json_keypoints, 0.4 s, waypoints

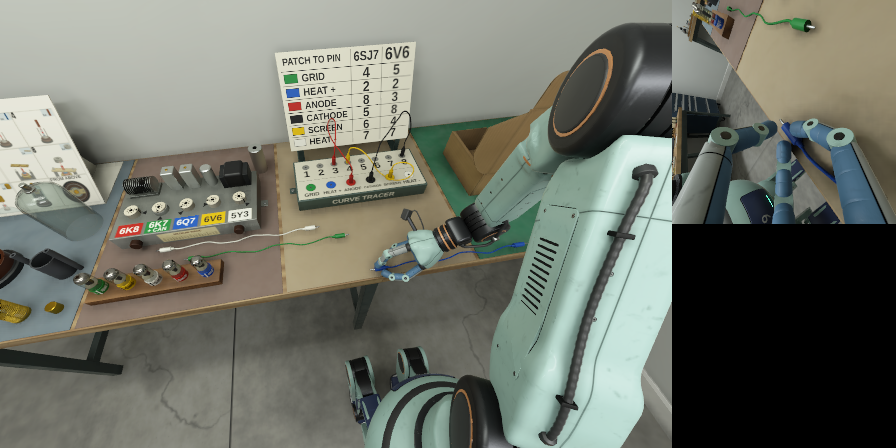R 295 31 23, 0 79 -61, 0 -61 -79, 18, tips 0 -17 146, 14 8 145, -15 8 146. Base. Head -10 56. Camera 46 198 621, 55 -10 -83, -17 -98 0
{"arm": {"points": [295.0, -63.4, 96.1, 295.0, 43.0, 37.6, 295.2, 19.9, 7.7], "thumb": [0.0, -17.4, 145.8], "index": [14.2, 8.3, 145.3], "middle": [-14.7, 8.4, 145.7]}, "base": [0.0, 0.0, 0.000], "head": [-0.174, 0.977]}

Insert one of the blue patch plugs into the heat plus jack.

{"arm": {"points": [295.9, -63.0, 90.2, 295.3, 44.4, 32.6, 295.6, 18.2, -0.7], "thumb": [0.0, -19.2, 147.0], "index": [16.9, 9.6, 146.5], "middle": [-16.7, 10.1, 146.6]}, "base": [-0.3, -0.3, 0.000], "head": [-0.163, 0.973]}
